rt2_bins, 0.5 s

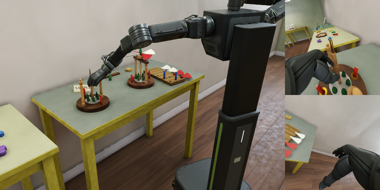R 371 -251 1261, 0 0 -100, 99 -10 0, 81, tips 13 -10 103, 18 89 104, 3 90 105, -11 90 102, -24 88 86. L 332 710 985, 43 25 -87, 46 -89 -2, 15, tips 13 -20 104, 13 -58 105, 5 -36 62, -9 -34 55, -18 -33 49. Base. Camera -931 929 1521, 83 -35 -44, -39 -92 0

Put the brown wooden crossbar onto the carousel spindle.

0 128 128 128 128 128 128 0 128 128 128 128 128 128 128 128 128 128 128 128 128 128 128 118 98 160 120 145 104 207 128 128 128 128 128 128 128 128 128 128 128 128 128 128 128 128 128 128
